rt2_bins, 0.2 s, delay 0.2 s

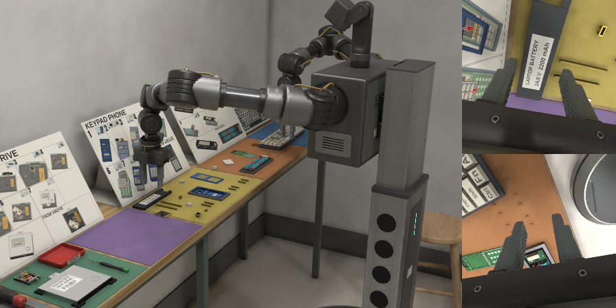R 437 -267 87, 0 0 -100, -99 10 0, 32. L 583 387 65, 0 0 -100, -99 -11 0, 52. Base. Camera -670 1820 811, 52 -79 -32, -83 -55 1

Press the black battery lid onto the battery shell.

0 128 128 128 128 128 128 181 129 123 113 128 128 128 135 128 128 128
